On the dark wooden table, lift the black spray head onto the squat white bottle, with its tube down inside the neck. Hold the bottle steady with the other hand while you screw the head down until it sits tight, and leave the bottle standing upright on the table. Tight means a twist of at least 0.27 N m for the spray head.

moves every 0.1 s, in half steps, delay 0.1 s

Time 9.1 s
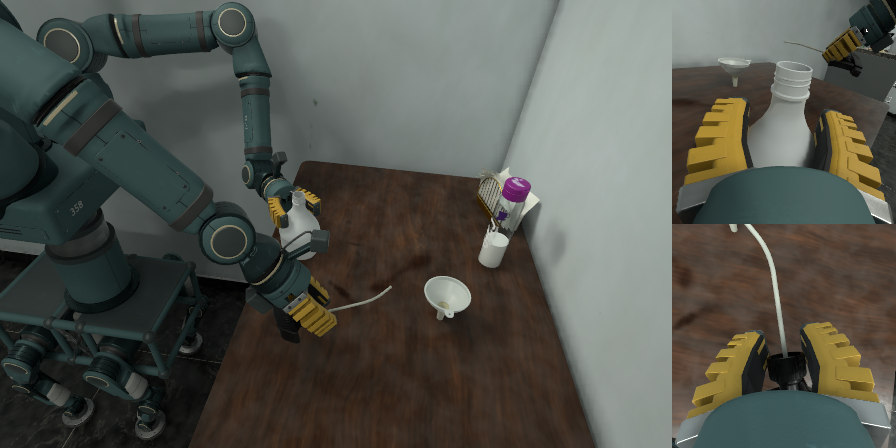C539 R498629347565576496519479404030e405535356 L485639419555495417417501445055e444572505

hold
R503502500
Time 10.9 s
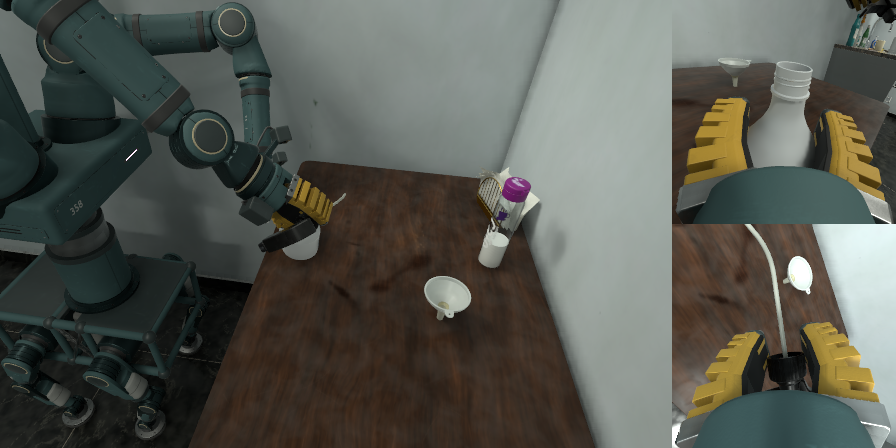C539 R493601374574566507566429474030e396510382 L485639419555495417417501445055e444571505

R490480558453454484500 L500514500500500503504
R490482558454454482500
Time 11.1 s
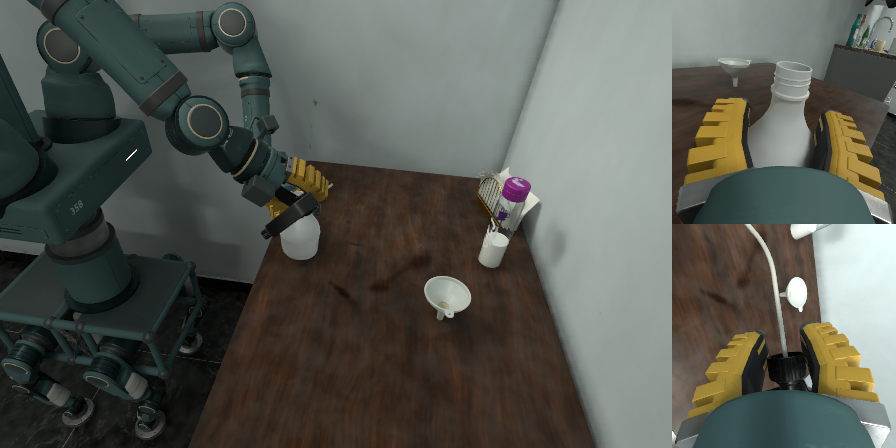C539 R491598381577563510564423499030e395508391 L485639419555495417417501445055e444572505

R491484560454452482500
R491484560455454484500 L499514501502500504500
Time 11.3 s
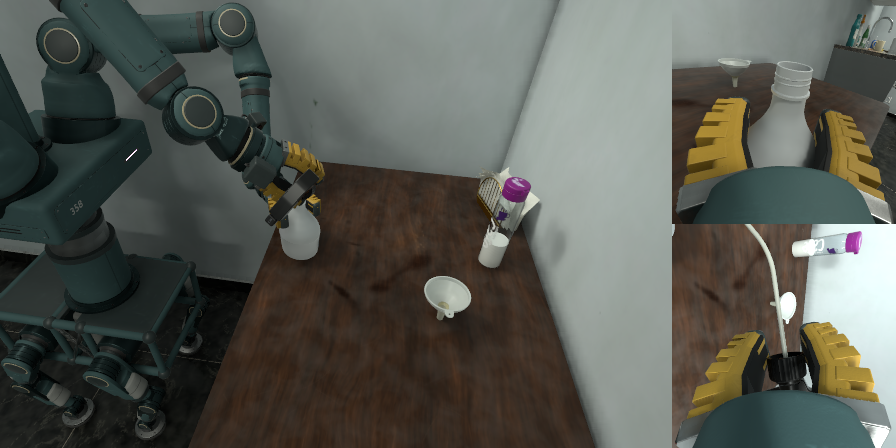C539 R490596387579560513557421523030e394506398 L485639418555495417417501445055e444572505

R490484561453452484500
R490486558453454484500e485494546
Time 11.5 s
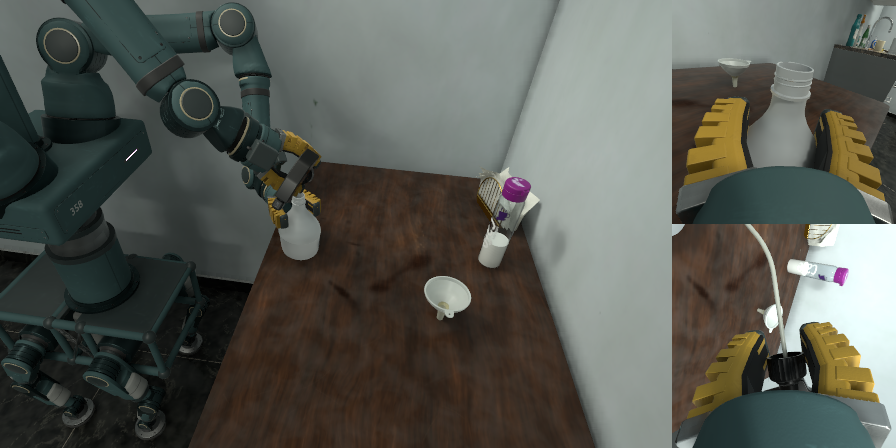C539 R489594394580558516546424546030e393505405 L485639418555495417417501445056e444571505

R490492556454454482500e491498549 L499514501500500503490
R491502554452456481500e499506561
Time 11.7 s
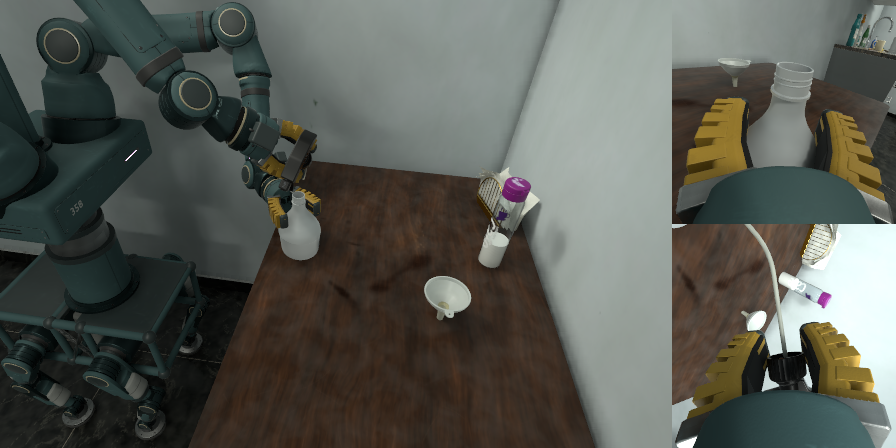C539 R487592401580556520531431566030e392505410 L485639418555495417417501445056e444572505

R492510553452458478500
R492518547457462479500
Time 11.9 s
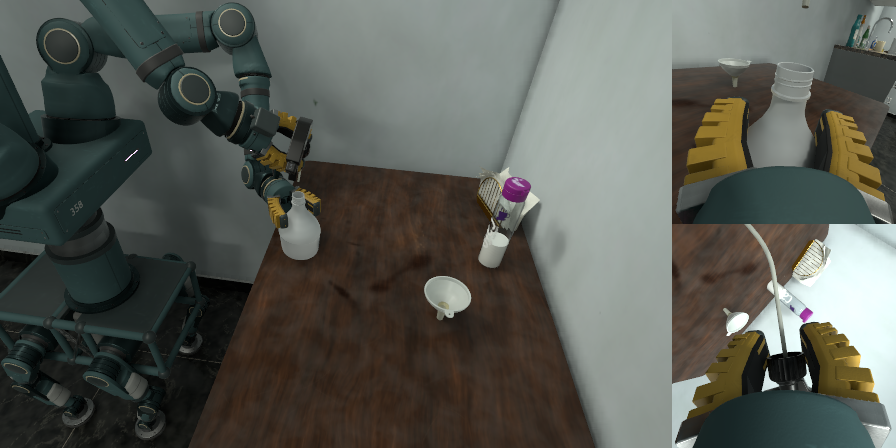C539 R486593407581554524514443581030e392506417 L485639419555495417417501445056e444572505

R493520537464468480500
R497514524477478487500 L501514501503500503504
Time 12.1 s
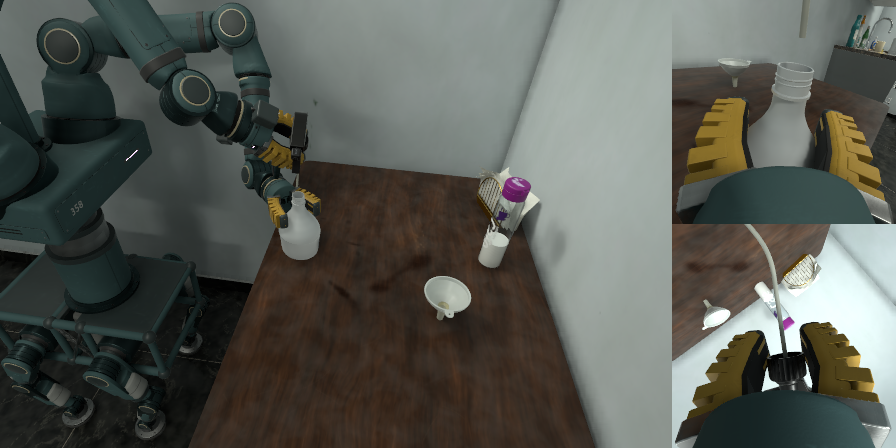C539 R485594412581551527497457590030e393509424 L485639419555495417417500445056e444572505

R499508513487488494500
hold
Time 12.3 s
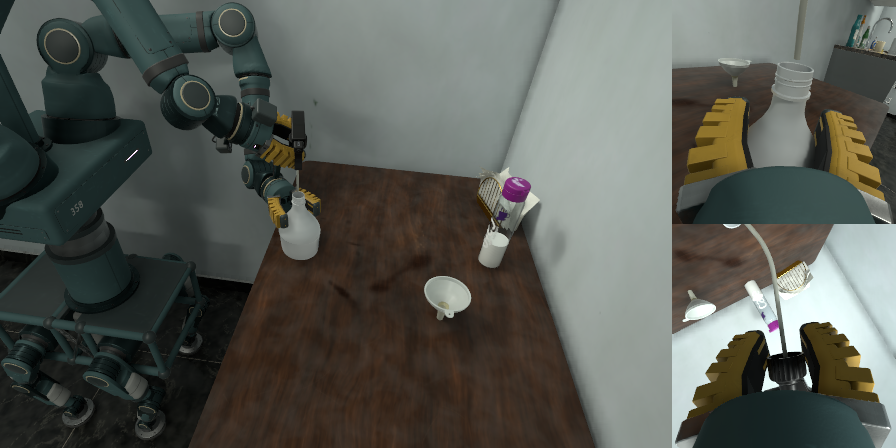C539 R485596414582550529489464593030e394510427 L485639419555495417417500445055e444571505

hold
R501502499500500500500
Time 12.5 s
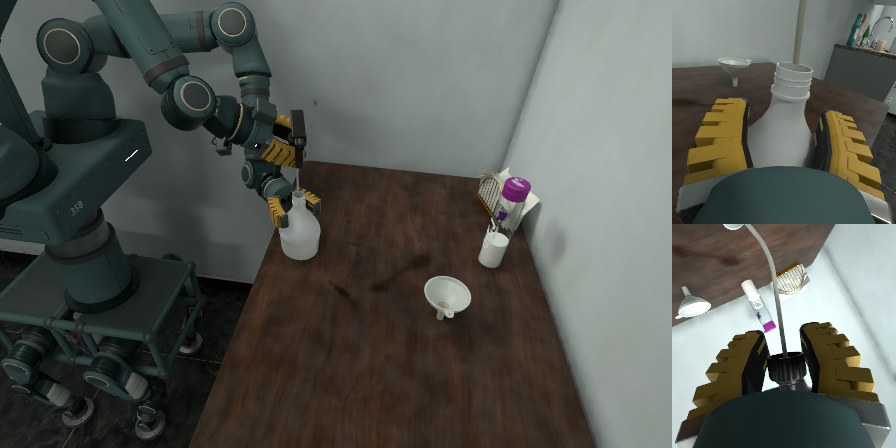C539 R485596414582550529488465593030e394510427 L485639419555495417417500445056e444571505

hold
R503502500
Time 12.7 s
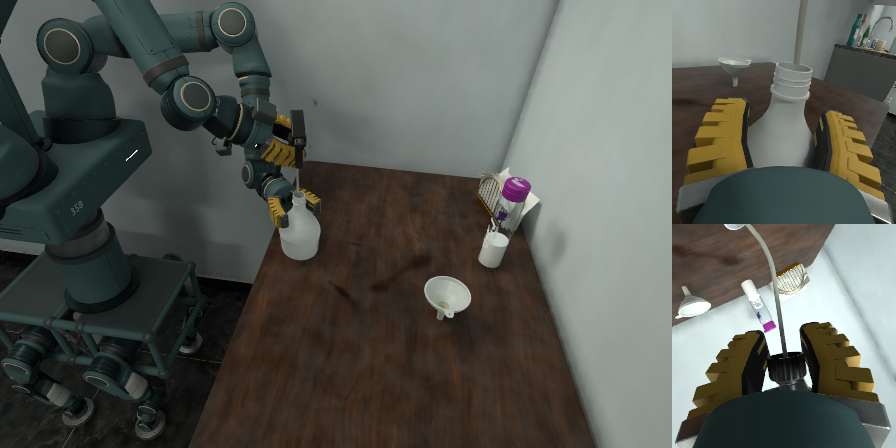C539 R485596414582550529488465593030e394510427 L485639419555495417417501445056e444571505

hold
hold
